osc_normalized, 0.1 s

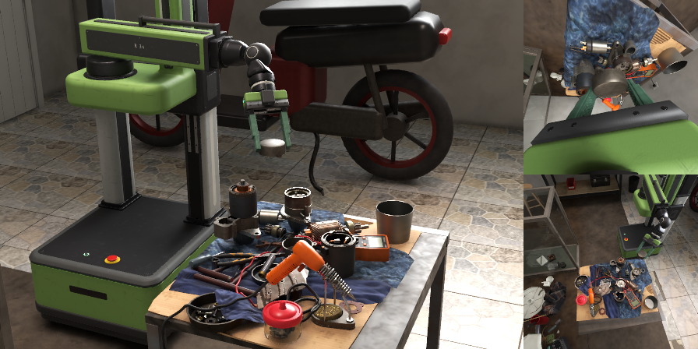R 258 621 748, 55 39 -74, -58 81 0, 67. Camera 1964 1340 1435, -85 -37 -38, -40 92 -2

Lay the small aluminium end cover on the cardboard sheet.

[-0.050, -0.018, -0.001, -0.001, -0.002, -0.032, -0.04]
